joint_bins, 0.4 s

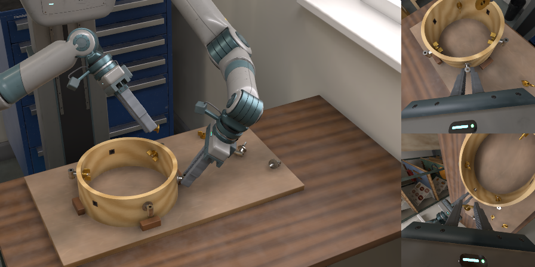R joints 56 21 -63 120 -144 83 165, 615 54 209, 54 44 -72, -81 5 -58, 35. L joints 56 18 -42 59 76 -100 -88, 691 127 78, -24 -47 -85, -90 44 0, 15. Torso joints 825. Camera 1919 -360 1152, -75 32 -58, 39 92 1

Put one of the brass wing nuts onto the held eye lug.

61 117 185 100 122 100 118 50 128 128 128 128 128 128 128 0 128
